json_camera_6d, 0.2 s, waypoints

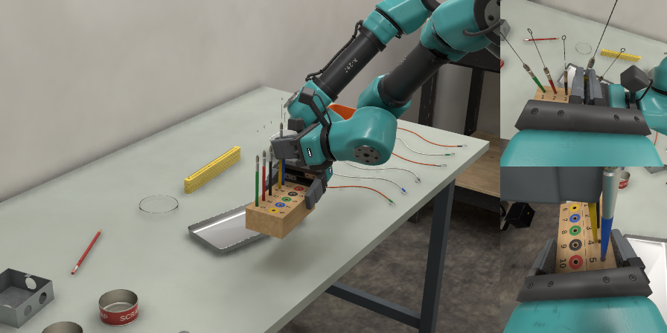R 77 53 1535, -47 65 -59, -86 -22 45, 80. L 60 -36 1497, -82 8 56, 50 -37 78, 5. Camera 826, 1 -91 -42
{"right": {"position": [0.077, 0.053, 1.535], "rotation": [-0.168, -0.727, -0.665, -0.864, -0.217, 0.455], "gripper": 0.080}, "left": {"position": [0.060, -0.036, 1.497], "rotation": [-0.272, -0.926, -0.261, 0.499, -0.368, 0.785], "gripper": 0.005}}

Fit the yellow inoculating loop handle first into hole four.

{"right": {"position": [0.077, 0.052, 1.534], "rotation": [-0.165, -0.731, -0.662, -0.864, -0.217, 0.455], "gripper": 0.070}, "left": {"position": [0.058, -0.038, 1.498], "rotation": [-0.272, -0.926, -0.262, 0.499, -0.368, 0.785], "gripper": 0.000}}
